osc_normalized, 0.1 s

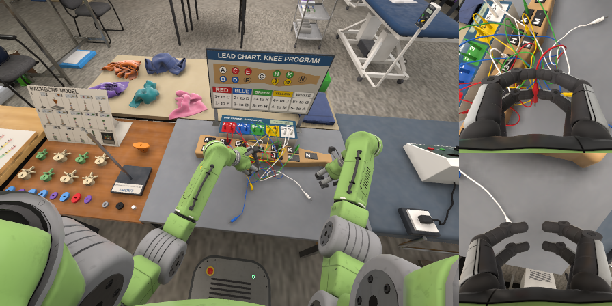R 490 -361 844, 1 0 -100, 32 -95 0, 19, tips 19 -18 130, 18 17 131, -18 18 131, -18 -18 131. L 536 -50 876, 42 -54 -73, -90 -35 -25, 0, tips 19 6 130, 18 -5 131, -18 -9 128, -18 10 129. Base. Camera 104 7 1541, 57 6 -82, 11 -99 0

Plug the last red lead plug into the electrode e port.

[0.000, 0.000, 0.000, 0.000, 0.000, 0.000, 0.70, 0.000, 0.000, 0.000, 0.000, 0.000, 0.000, 0.000, 0.000, 0.000, 0.000, 0.000, 0.000, 0.074, 0.034, 0.027, -0.132, -0.105, 0.135, 1.00, 0.000, 0.000, 0.000, 0.000, 0.000, 0.000, 0.000, 0.000, 0.000, 0.000, 0.000, 0.000, 0.000, 0.000, 0.000]
